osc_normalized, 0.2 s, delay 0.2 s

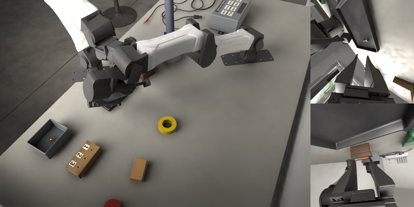R 102 -124 43, -39 70 -60, -87 -50 -2, 38. L 234 -246 60, -41 -61 -68, 83 5 -55, 25. Camera 742 -111 652, -61 3 -79, 10 99 -5

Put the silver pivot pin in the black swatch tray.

[0.000, 0.000, 0.000, 0.000, 0.000, 0.000, 0.09, 0.118, 0.105, 0.076, -0.107, -0.043, -0.092, 0.35]
